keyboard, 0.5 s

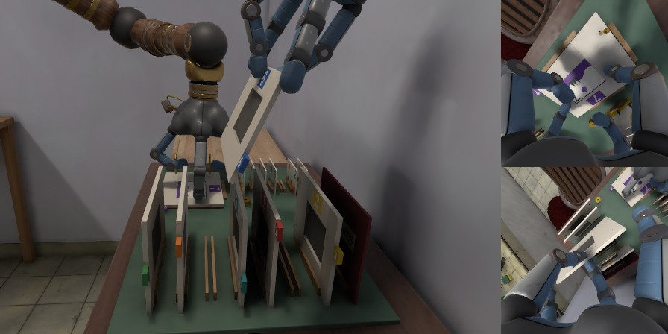R 24 36 464, -41 91 -6, 90 42 11, 0, tips 0 -9 178, 116 0 176, 0 10 178, -122 0 175. L -98 299 727, -5 100 -1, -13 1 99, 99, tips 0 61 180, 34 0 132, 0 -57 180, -34 0 132. Base. Camera 1217, 2 34 94, 100 -5 0

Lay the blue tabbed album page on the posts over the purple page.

L> r10 e1 l1 z7 middle -1 -4 0
